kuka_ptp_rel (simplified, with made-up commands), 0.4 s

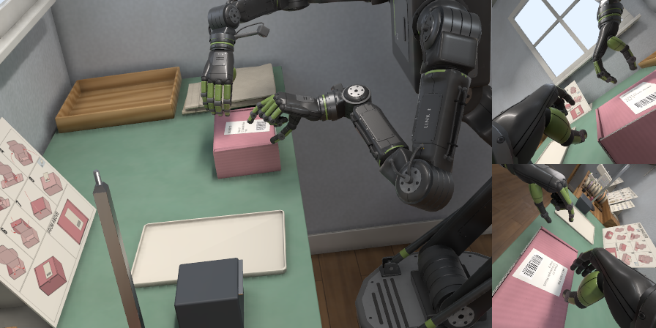R joints 85 30 -83 84 99 -59 -33, 536 -35 911, 10 -2 -99, 15 99 0, 42, tips 15 18 124, 21 76 125, 4 76 125, -12 77 122, -27 78 109. L joints 21 38 -59 137 136 76 -111, 448 116 906, 77 1 -63, -63 2 -77, 38, tips 15 -11 124, 15 -83 126, 7 -44 74, -10 -40 66, -22 -39 59. Torso joints 353. Base. Camera 416 1632 1598, 5 -89 -46, -99 1 -14

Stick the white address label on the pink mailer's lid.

R: PTP_REL {A1 -0.49, A2 4.00, A3 -0.79, A4 10.60, A5 -4.00, A6 1.80, A7 7.59}
L: PTP_REL {A1 -2.21, A2 15.85, A3 7.74, A4 -2.58, A5 -0.67, A6 -12.18, A7 15.45}
L: GRIP(38.0)
